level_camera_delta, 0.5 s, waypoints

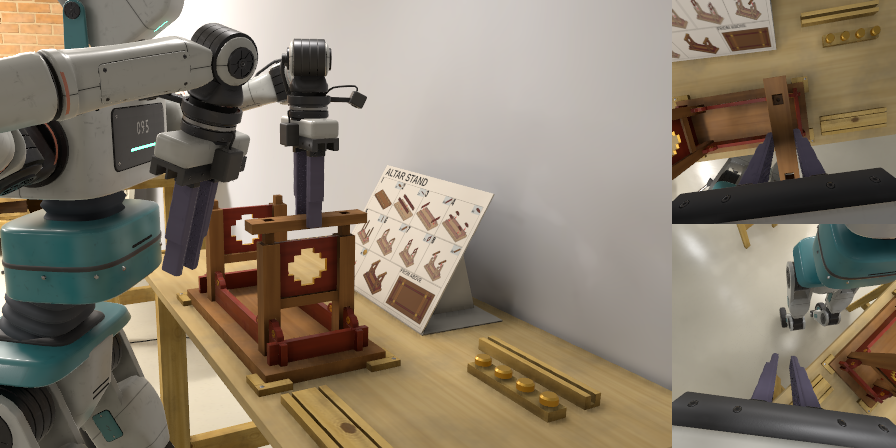R -191 235 807, -25 96 11, 41 0 91, 21. L -44 243 1101, 0 100 0, 45 0 -89, 35. Base. Camera 494, 0 22 97, 100 -1 0

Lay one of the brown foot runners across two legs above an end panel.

R500500500 L501503501500500500466 B500500500
